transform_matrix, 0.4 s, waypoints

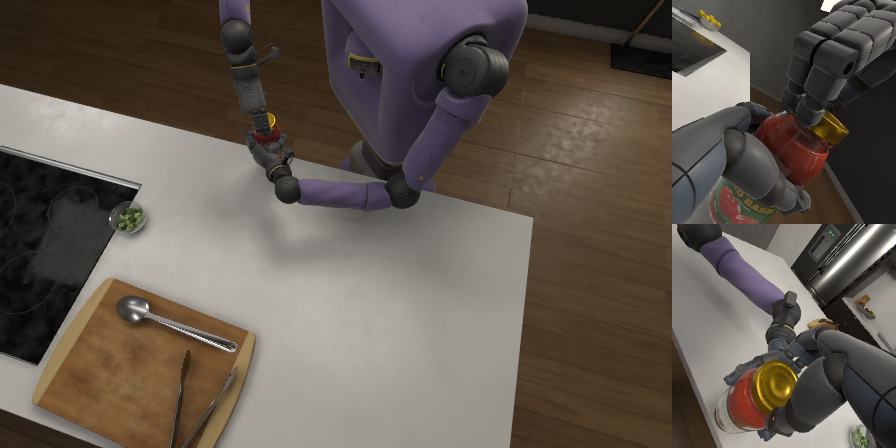R 457 -6 193, -1 0 -100, 33 95 0, 51, tips 9 7 106, 26 74 107, 7 74 107. L 451 -8 124, -60 -76 -25, -79 62 0, 67, tips 14 -2 106, 26 -84 107, 7 -85 107. Camera 581 651 982, -18 -36 -92, -88 47 -1
right matrix: -0.945 0.326 -0.009 0.457 0.326 0.946 0.000 -0.006 0.009 -0.003 -1.000 0.193; gripper: 0.051; thumb: 0.009 0.007 0.106; index: 0.026 0.074 0.107; middle: 0.007 0.074 0.107
left matrix: -0.155 -0.787 -0.597 0.451 -0.198 0.617 -0.761 -0.008 0.968 0.000 -0.252 0.124; gripper: 0.067; thumb: 0.014 -0.002 0.106; index: 0.026 -0.084 0.107; middle: 0.007 -0.085 0.107

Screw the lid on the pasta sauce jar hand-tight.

right matrix: -0.902 0.432 -0.005 0.457 0.432 0.902 -0.008 -0.006 0.000 -0.010 -1.000 0.195; gripper: 0.036; thumb: 0.031 0.041 0.099; index: 0.025 0.050 0.101; middle: 0.005 0.061 0.105
left matrix: -0.150 -0.806 -0.572 0.452 -0.206 0.592 -0.779 -0.007 0.967 0.001 -0.255 0.124; gripper: 0.052; thumb: 0.020 -0.032 0.105; index: 0.026 -0.058 0.104; middle: 0.007 -0.070 0.107
